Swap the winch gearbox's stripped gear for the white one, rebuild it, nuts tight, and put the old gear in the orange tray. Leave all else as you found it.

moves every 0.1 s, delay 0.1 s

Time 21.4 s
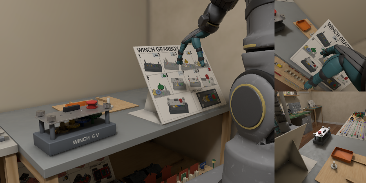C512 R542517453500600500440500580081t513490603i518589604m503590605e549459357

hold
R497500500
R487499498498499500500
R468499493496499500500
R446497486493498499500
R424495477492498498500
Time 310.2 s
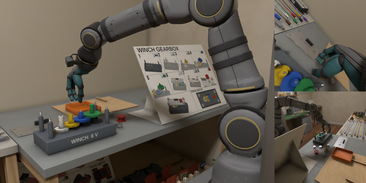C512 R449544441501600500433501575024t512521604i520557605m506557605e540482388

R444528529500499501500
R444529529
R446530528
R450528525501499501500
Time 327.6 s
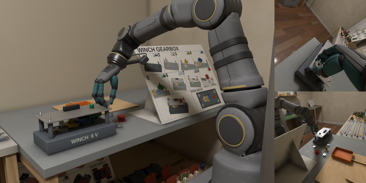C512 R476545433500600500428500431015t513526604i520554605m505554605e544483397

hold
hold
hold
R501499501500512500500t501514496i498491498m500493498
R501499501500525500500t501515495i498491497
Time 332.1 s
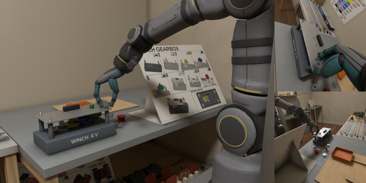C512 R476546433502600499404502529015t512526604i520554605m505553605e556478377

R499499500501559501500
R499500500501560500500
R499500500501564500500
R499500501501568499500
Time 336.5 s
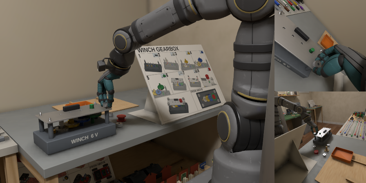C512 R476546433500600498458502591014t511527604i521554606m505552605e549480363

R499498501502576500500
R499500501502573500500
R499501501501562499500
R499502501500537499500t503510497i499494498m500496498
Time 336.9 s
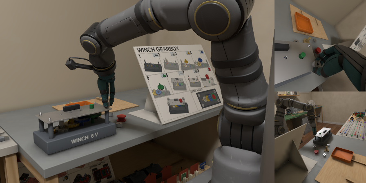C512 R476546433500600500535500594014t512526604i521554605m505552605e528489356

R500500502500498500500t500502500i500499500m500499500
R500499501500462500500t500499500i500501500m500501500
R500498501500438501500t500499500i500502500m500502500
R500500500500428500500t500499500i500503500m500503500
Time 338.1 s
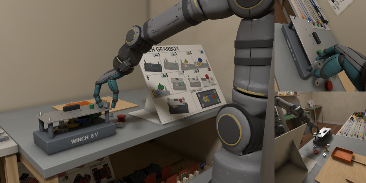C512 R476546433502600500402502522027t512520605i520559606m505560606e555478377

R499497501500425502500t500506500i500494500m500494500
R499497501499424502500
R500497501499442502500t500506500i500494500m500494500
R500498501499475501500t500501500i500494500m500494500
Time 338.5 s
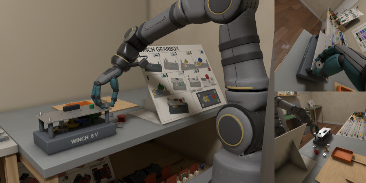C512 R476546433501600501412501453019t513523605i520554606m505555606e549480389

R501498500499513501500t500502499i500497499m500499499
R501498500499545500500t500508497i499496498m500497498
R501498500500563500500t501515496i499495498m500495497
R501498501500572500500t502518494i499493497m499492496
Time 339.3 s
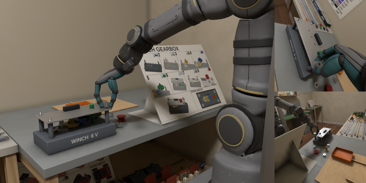C512 R476546433501600499412502547015t513527604i521553606m505554606e556478374

R500498500501558500500
R500499500501560500500
R500500500501564499500
R501499501501569499500
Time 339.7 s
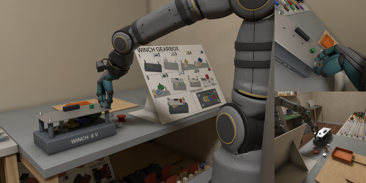C512 R475547433501600498458502591014t513527604i521554606m505555606e553479370

R501497501502573500500
R501497502503573501500t501513496i498489497
R501497502503563500500
R501498502503542499500t500509498i498493498m500493498
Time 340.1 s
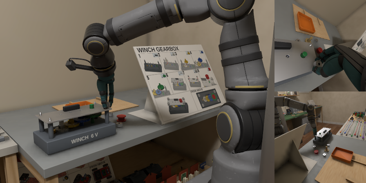C512 R475546433499600498533502594015t514526604i521553606m505554605e545482394

R501498501501502499500t500503499i500499500m500499500
R502498500500465500500t501501499i500502500m500502500
R502499499499439500500t501500499i500503500m500502500
R502501499500429499500t500500499i500503500m500503500
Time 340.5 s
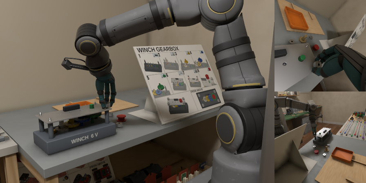C512 R475546433499600498526502596018t514525604i521555606m505555606e545482395

R500501501502429500500t500498500i500502500m500503500
R499498503502431502500t500497500i500503499m500504499
R499497503502435503500t500497500m500504499
R500497504502438502500
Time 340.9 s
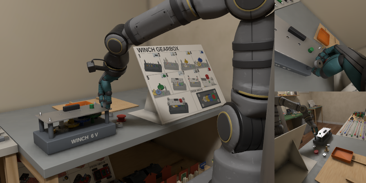C512 R476547432501600498444502583025t514523604i521560605m505560605e554479369

R500498504501440502500i500501500m500500501
R500499503501439501500t499498500i499499500m500498500
R499500502500438501500t499498501
R499500501500433501500
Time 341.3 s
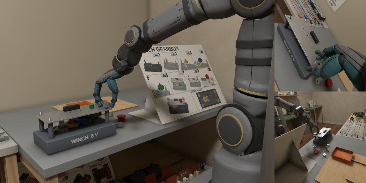C512 R476546433502600500405501531027t513521604i520560605m505560605e556478376

R499500501499429501500t499500501i500498500m500498500
R499499501499425502500t499504500i500495500m500495500
R499499501499426502500t500505500
R500500501499444501500t500505500i500495500m500495500
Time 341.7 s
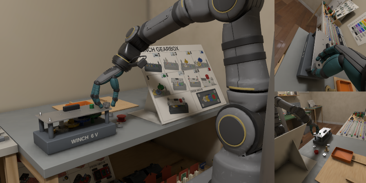C512 R476546433501600501407501464022t513522605i520557605m505557605e550479386

R501500501t500499500i500495500m500495500
R501500501499486500500t500499500i500495500m500495500
Rt500502500i500499500m500499500
Rt500509498i499498499m500497498
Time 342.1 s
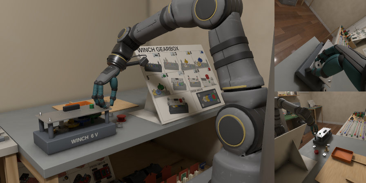C512 R475546433500600500428500431018t513522605i521552606m505553606e544483397

Rt501515496i498495498m500495497
R501500500500505500500t501518494i498492497m500492496
R501500501500516500500t501516495
R501500501500532500500i499492497
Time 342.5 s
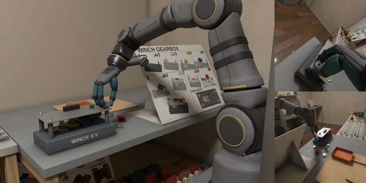C512 R476546433500600500424500434015t513525604i520552605m506553605e544482396

R501500501500551499500t501510497i499495498m499494498
R501500501500564500500t501511497
R501499501500572500500t501513496i499493498m499493497
R501499501500572501500t501515496i499492498m500492497
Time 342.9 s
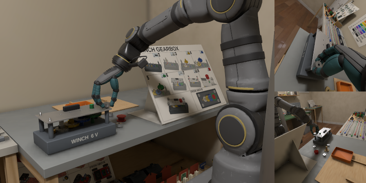C512 R476546433501600500402501480015t513525604i520553605m505553605e550480387

R501499501500568501500m500491497
R500499501500563501500t501514495
R500499501501560501500i498491497
R500500501501559500500e490502479
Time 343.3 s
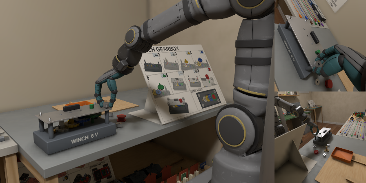C512 R476546433501600499415501552015t513526604i521553605m505554605e557478375

R500500501501560500500
R501501501501564499500
R501501501501568499500
R501499501502573500500
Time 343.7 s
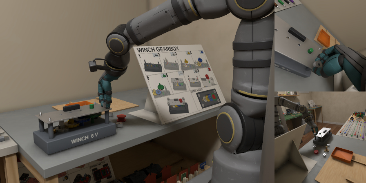C512 R476546433501600498465502594015t513526604i520553605m505554605e553479370

R501498502503573501500
R501498502503564500500
R501499502502545499500t501509497i499493498m500493497
R501499502501506499500t500503499i500499499m500498499
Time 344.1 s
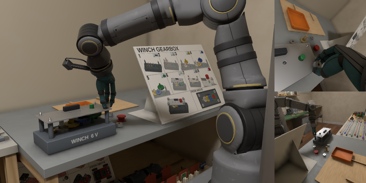C512 R475546433499600499538501592015t513525604i520553605m505553606e546482393

R501498501500468500500t500501500i500502500m500501500
R501499500499441500500t500501500i500503500m500502500
R501501500500429499500t500500499i500503501m500503500
R501502500501428500500t500499500i500503501m500503500
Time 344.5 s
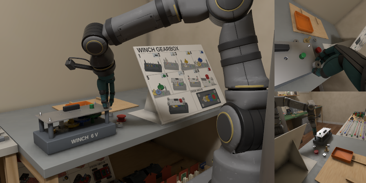C512 R476546433500600498510502599019t513524604i521555605m505555606e548480389

R500499502502430502500t500497500i500503500m500504500
R499498503502434503500i500503500
R499498503502438503500
R500498504502440502500m500501500
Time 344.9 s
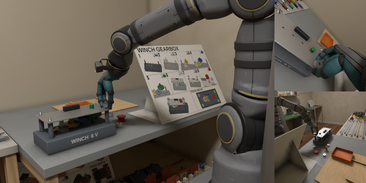C512 R476547433501600498438502579025t513522604i521559605m505559606e554479369

R500499503501440501500t500499500i500499500
R500499503500438501500t500498501i500499500
R499500502500433501500
R499499501499429502500t500501500i499498500m500498500
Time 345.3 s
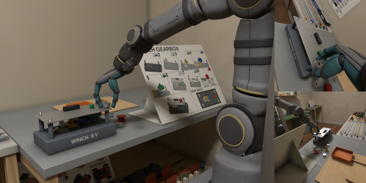C512 R476546433502600500403502524026t512520604i521559605m505560606e556478376

R498499501499425502500t500506500i499494500m500494500
R499499501499426502500
R500500502499452501500t500505500i500494500m500494500
R501500501499487501500t500500499m500494500
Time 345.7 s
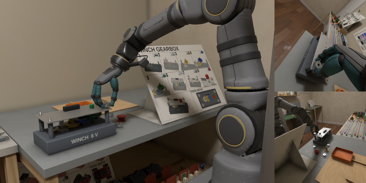C512 R475546433500600501418500442018t513524605i520554606m505554606e546482394

R501500500499525500500t500504499i500497499m500498499
R501500500500551500500t501510497i499495498m500497498
R501500501500567500500t502517495i499493497m500494496
R501500501500573500500t503518494i499492497m500492496
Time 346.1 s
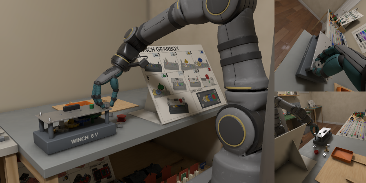C512 R476546433501600500403501478016t512525604i520553605m505553605e551479386

R501499501500572501500t503516495
R501499500500567501500
R500499500501562501500i498491497
R500499500501560501500e495502474
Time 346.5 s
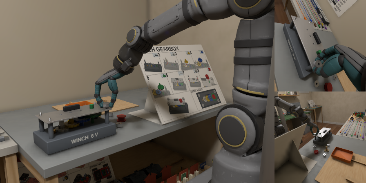C512 R476547433501600499414502551015t513526604i521554605m506553605e557478374

R500499500501559501500
R500500500501562500500
R500501500501566500500
R500500501501571500500
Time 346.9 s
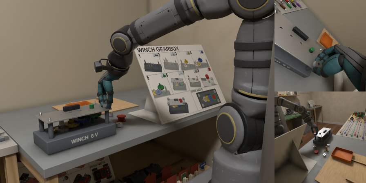C512 R476547433501600498455502589015t513527604i521554605m506554605e554479370

R500498502502574501500
R500498502503570501500
R500498503504560500500
R500499502503531499500t501507498i499495499m500496499
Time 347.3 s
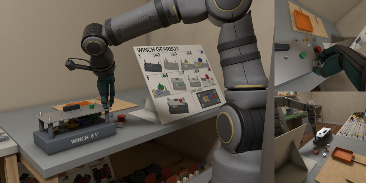C512 R476546433499600498530502595015t513526604i521554605m506553605e547480390

R500499502502490499500t500501500i500501500m500501500
R501499501500455500500t501500500i500502500m500502500
R501500500499435500500t501500500i500503500m500502500
R501501500500429500500t500500499i500503500m500502500
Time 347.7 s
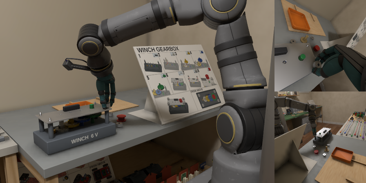C512 R476546433500600498511502599019t513524605i521556605m506555605e549480386

R500500501501429501500t500498499i500503500m500503500
R499498503502432502500i500503500m500503500
R499498503502436503500i501503500m500503500
R499498503502439503500
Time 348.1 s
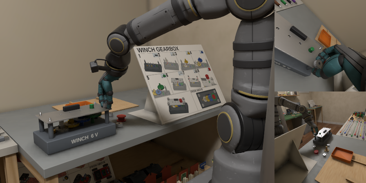C512 R476547433502600498440502580024t513522604i521560605m506559605e554479369

R500498503501440502500t500498500i500500501
R500499503501439501500t500498501i499499500
R499500502500436501500
R498500502500432501500
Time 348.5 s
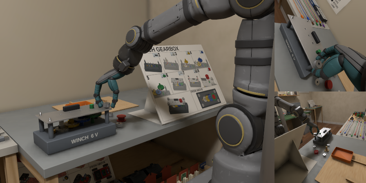C512 R476546433502600500403502526027t513520604i521559605m506559605e556478377

R498500501499427502500t500503500i499496500m500496500
R499499501499425502500t500505500m500495500
R500500501499430501500i500496500m500495500
R501500501499451501500t499504500i500495500m500495500
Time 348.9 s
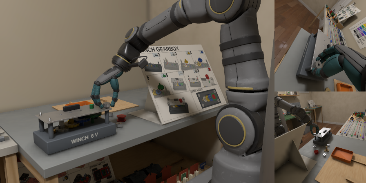C512 R476546433500600501414501450019t513524605i520556605m506555605e547481392

Rt499499500m500495500
Rt500501500i500499500m500499500
Rt500508498i499498499m499497498
Rt501515496i499495498m499495497
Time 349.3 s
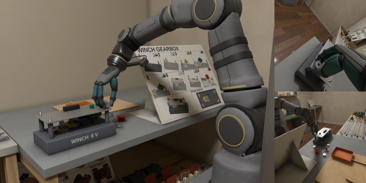C512 R476546433500600500428500431017t513525604i520554605m505554605e544483397

Rt501517495i499493498m500492497
R500499500500508500500t501515495m500492497
R500499500500520500500t501515495i499492498m500491497
R500499500500538500500
R500500500500555500500
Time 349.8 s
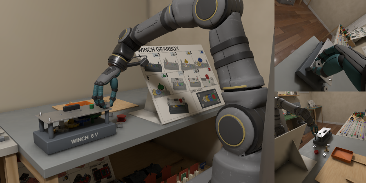C512 R476546433500600500420500440015t513526604i520553605m505553605e546482393

R500500500500567500500
R501500500500573500500
R501499501500571500500
R500499501500566501500
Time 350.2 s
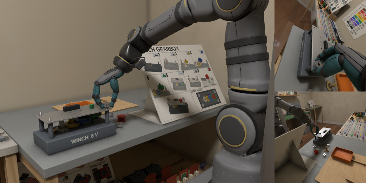C512 R476547433501600500400501507015t512526604i520553605m505553605e555478379

R500499501501562501500
R500499501501559501500e496502474
R500500501501558500500
R500500501501560500500
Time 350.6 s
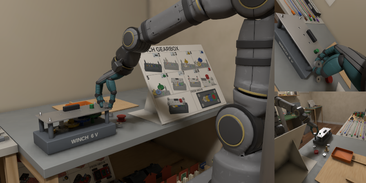C512 R476547433500600499428501569015t513526604i520553605m505553605e555479370

R500501501501565499500
R500500501501570499500
R500498502502574500500
R500498503502571501500
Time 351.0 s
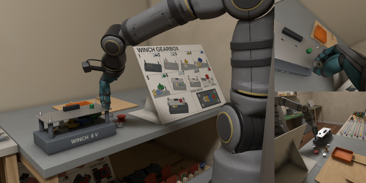C512 R476547433501600498480502598015t512527604i521554605m505554605e551479375

R501499503503561500500
R501499502502534499500t502508498i499495499m500495498
R501499502501494499500t501501500i500501500m500499500
R501499501500459499500t501500500i500502500m500501500
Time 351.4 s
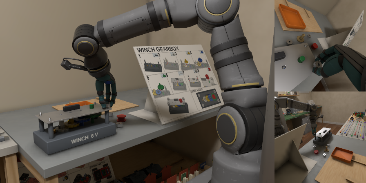C512 R475547433499600500546500589016t512525604i520553605m505553605e543483397

R501500500499436499500t500500499i500503500m500502500
R501501500500429499500t500500499i500503500m500503500
R501501501501429500500t500498500i500503500m500503500
R500499503502432502500t500496500i500504500m500505500
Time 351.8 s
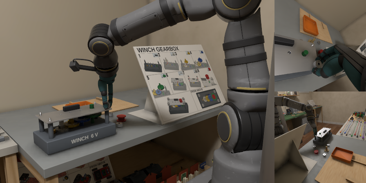C512 R476547433501600497484503599020t513524604i520557605m505556605e551479373

R499498503502435503500m500505500
R499498503501438502500i501503500
R500498503501440501500
R500500503500439501500i500499500m500499500
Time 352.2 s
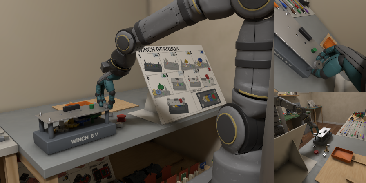C512 R476546433501600499423501564028t513521604i521561605m505561605e556479372

R499500502500437501500t500499500
R499500501499432502500
R498499501499428502500t500502500i499497500m500497500
R499499501499425502500t500504500i500495500m500495500
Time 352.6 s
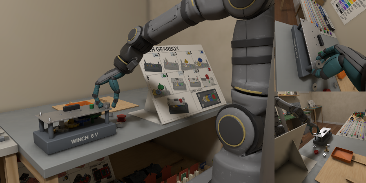C512 R476547433501600500400501500027t513520604i520559605m505560605e552479383

R499500501499431501500i500495500m500495500
R501500501499461501500t500503501i500495500m500495500
R501500501499498500500t500501501i500495500m500495500
R501500500499534500500t500498500i500499500m500495500
